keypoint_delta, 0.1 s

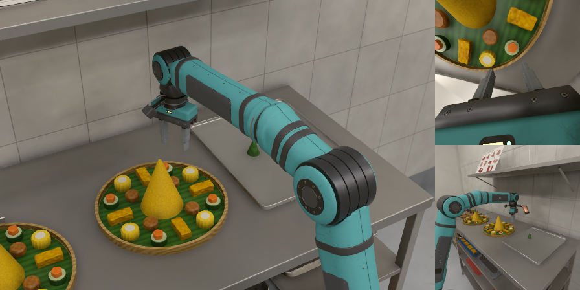R -97 921 1288, -1 100 0, -87 0 49, 52. Base. Camera 1023, 1 58 81, 100 -2 0

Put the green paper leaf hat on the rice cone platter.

R561500535501501501501501501 B500500500
